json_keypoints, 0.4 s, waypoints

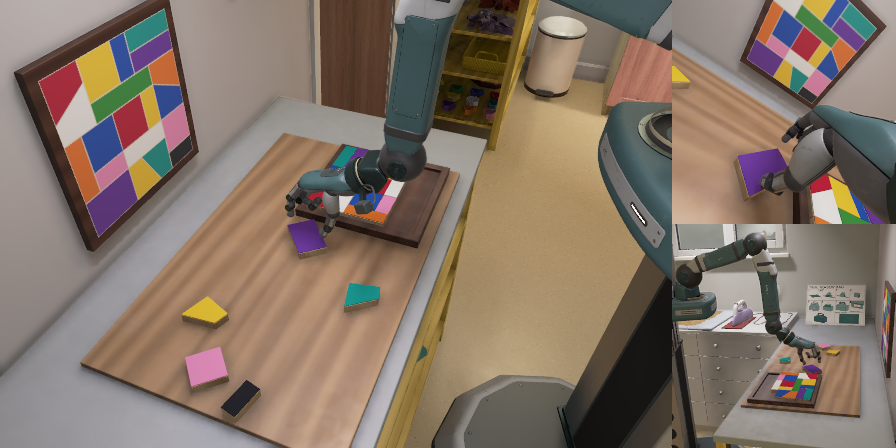R 582 -151 66, 29 3 -96, 86 -45 24, 38, tips 15 10 125, 15 83 126, 6 44 72. Base. Camera 492 621 746, 3 -75 -66, -100 -5 0
{"arm": {"points": [547.6, -154.5, 181.3, 556.9, -137.5, 59.3, 606.9, -163.9, 73.3], "thumb": [15.1, 9.9, 124.6], "index": [15.1, 82.8, 125.7], "middle": [6.0, 43.6, 71.7]}, "base": [0.0, 0.0, 0.000]}

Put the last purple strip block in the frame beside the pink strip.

{"arm": {"points": [565.6, -124.3, 178.1, 552.7, -146.2, 56.8, 613.5, -151.2, 67.0], "thumb": [15.1, 8.0, 124.5], "index": [15.0, 85.7, 125.7], "middle": [6.0, 43.8, 74.6]}, "base": [0.0, 0.0, -0.001]}
